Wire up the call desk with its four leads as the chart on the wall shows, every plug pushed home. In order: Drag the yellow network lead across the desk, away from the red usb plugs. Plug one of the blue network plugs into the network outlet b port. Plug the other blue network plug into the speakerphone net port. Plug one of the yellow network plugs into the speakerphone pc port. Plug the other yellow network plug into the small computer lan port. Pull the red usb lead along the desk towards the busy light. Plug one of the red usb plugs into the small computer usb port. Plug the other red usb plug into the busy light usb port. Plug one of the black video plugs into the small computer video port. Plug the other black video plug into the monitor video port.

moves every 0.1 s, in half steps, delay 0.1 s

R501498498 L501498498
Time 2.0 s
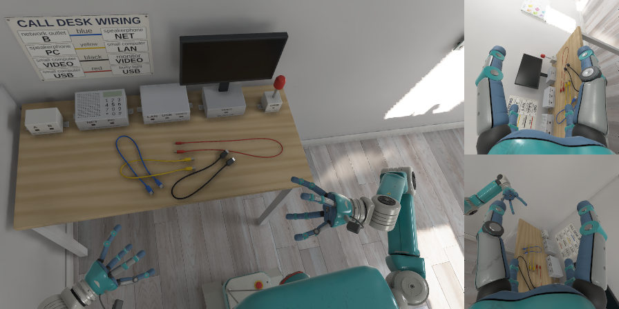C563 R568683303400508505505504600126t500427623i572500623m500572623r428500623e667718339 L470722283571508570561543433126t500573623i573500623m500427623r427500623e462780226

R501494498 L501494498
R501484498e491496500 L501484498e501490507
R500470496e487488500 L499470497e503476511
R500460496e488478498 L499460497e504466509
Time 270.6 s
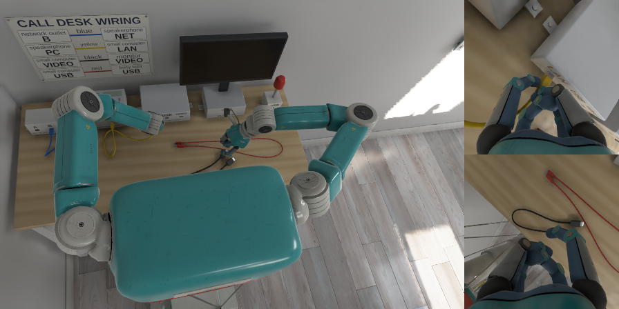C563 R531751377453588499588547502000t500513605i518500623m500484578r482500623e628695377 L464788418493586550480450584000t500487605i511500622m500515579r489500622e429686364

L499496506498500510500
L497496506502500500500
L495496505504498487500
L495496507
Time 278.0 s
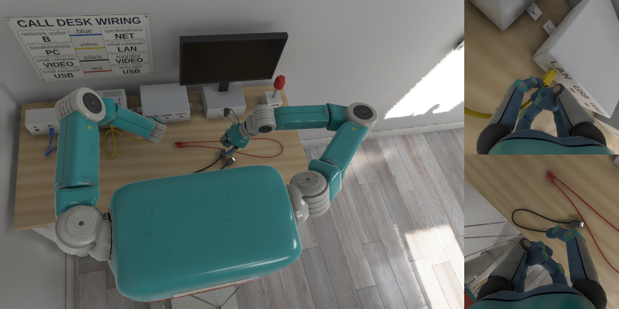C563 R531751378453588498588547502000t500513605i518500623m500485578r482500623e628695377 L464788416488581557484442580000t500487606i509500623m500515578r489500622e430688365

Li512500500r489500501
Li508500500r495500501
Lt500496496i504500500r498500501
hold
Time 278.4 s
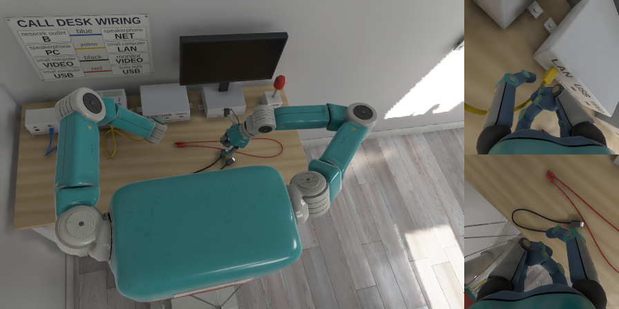C563 R531751378453588498588547502000t500513605i518500623m500484578r482500623e628695377 L464788415488582557484442580000t500488606i521500623m500515579r478500623e430688365

hold
hold
Lt500497497
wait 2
R500516514500498500500 L504478490500502500500
R497534528500496500500 L505458483498506500500
R496542536500496498500 L509458483496516501500
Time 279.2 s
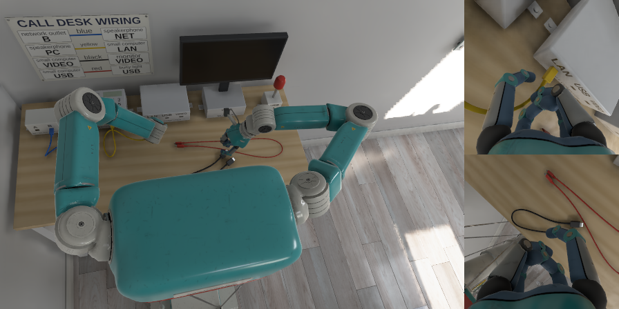C563 R531753379453588498588547502000t500513605i518500623m500485578r482500623e628696377 L464787414489582557484442580000t500487605i522500623m500515578r478500623e430686365

R496546538502496498500 L513470484494528501500
R495546540502496498500 L513482486492536499500t500497497e495466495
R495548540500496498500 L514488488492536499500e499470496
R496548538500496498500 L514492490492536501500e495476495
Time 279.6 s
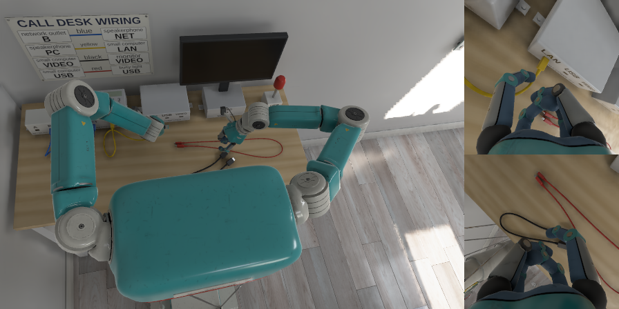C563 R530763387454589497589546506000t500513605i518500623m500484578r482500623e625702378 L467780411499584554500446584000t500487606i522500623m500516578r478500623e428678364

R496546538500494498500 L514494490492536501500
R495546540 L512496490494536501500
R495546540502496500500 L514496488496538501500
R495548540502496498500 L514498488496538501500
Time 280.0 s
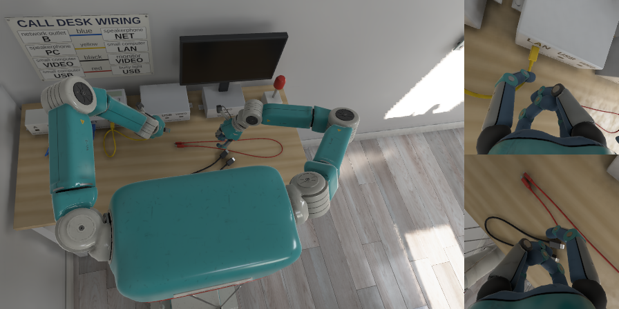C563 R529774396455589495589545509000t500513605i518500623m500485578r482500623e620708380 L470780409512587548523451584000t500488605i522500623m500515579r478500623e428674363

R496544538500496498500 L516498490498536502500
R496542536500496498500 L516500490498538502500
R497536530502496500500 L514500488498538502500
R497520516 L514498490498536502500
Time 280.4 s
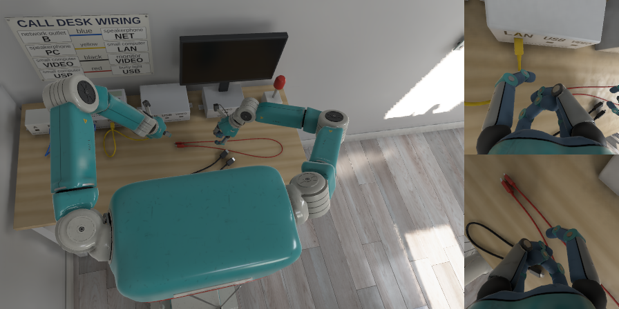C563 R528785405456590494589544512000t500513605i518500623m500485578r482500623e615713381 L474780407524589540547454575000t500487605i522500623m500516579r478500623e430671363

R499504504 L514500490498536500500
L516500489500536500500
L514500488500536500500
L516500490500538500500
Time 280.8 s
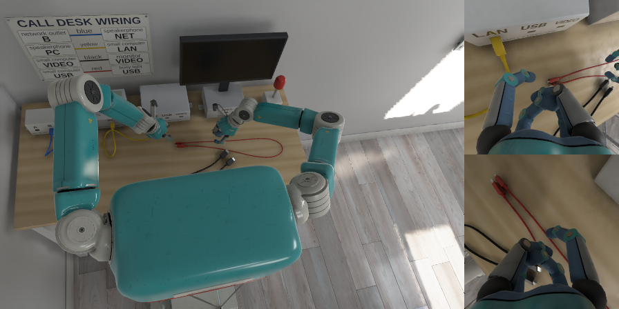C563 R528788407456590494589544513000t500513605i518500623m500484578r482500623e613715381 L477781404533589531566455560000t500488606i522500623m500516578r478500623e433670363

L516502490500538502500
L514504488500536502500
L516508490500536500500
L516514489500538500500
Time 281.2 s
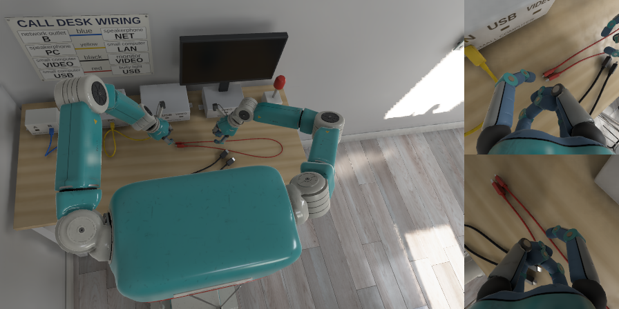C563 R528788407456590494589544513000t500513605i518500623m500485578r482500623e613715381 L480782402539590520581456539000t500487605i522500623m500515579r478500623e436671364

L514516490500536500500
L514516490500532500500
L512514492502526500500
L507508495502516500500
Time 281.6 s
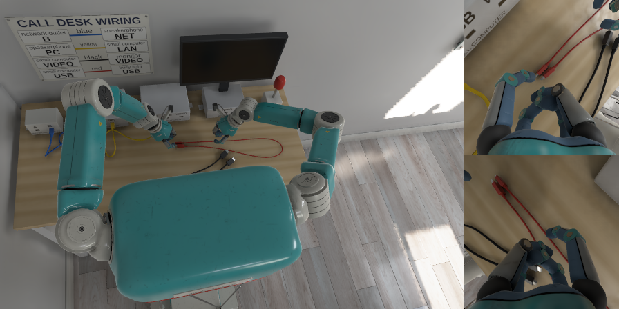C563 R528788407456590494589544513000t500513605i518500623m500485578r482500623e613715381 L483786400543590508588456516000t500487605i522500623m500516578r478500623e438676365

hold
hold
hold
R489512496498500498500
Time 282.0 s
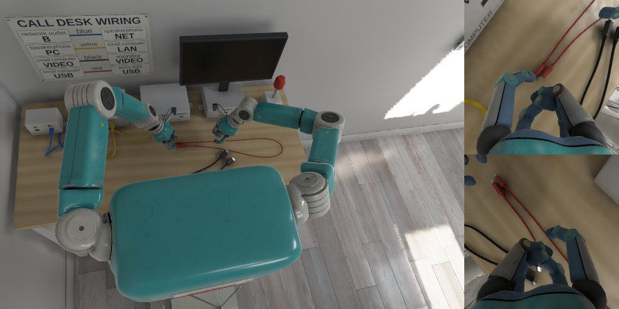C563 R528787407456590494589544513000t500513605i518500623m500484578r482500623e613715381 L484787399543590506589456510000t500488605i522500623m500515579r478500623e439677365

R479524494
R479528494
R487524496
R494522497 L500496498
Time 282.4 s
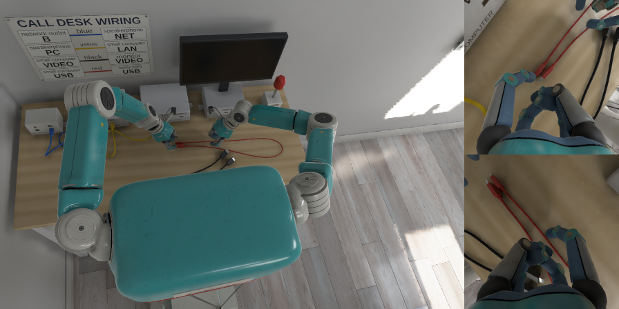C563 R524793406457590493589544512000t500513605i518500623m500484578r482500623e609718382 L484787400544590506589456510000t500487605i522500623m500515579r478500623e439677365

R498520500
R500512498
hold
Ri501500501r498500501
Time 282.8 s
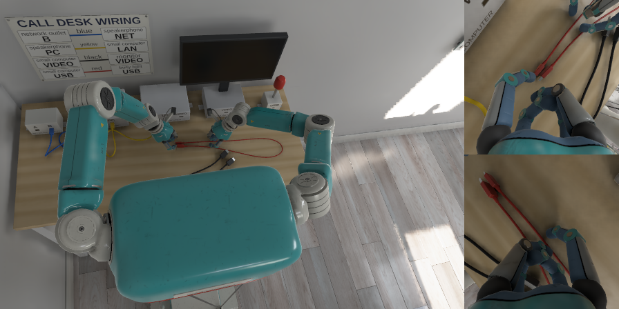C563 R523796407456590494589544513000t500513605i518500623m500485578r482500623e608721382 L484787399544590506589456510000t500488606i522500623m500516578r478500623e439677365

hold
Ri501500502r497500502
R502502498r496500502
R502500498i502500502
Ri503500502r496500502
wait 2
Ri484500495r515500496
hold
Ri486500496r514500497
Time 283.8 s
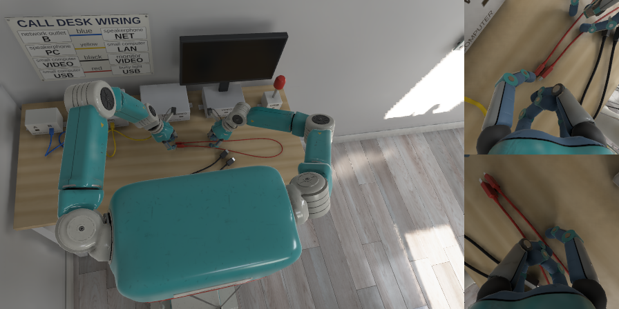C563 R523795407457590494589544513000t500513605i516500624m500485578r482500624e608720382 L484787399544590506589456510000t500487605i522500623m500516578r478500623e439677365

Ri493500498r508500498
Ri497500499r505500499
Rr505500498
Rr504500498
Ri497500498
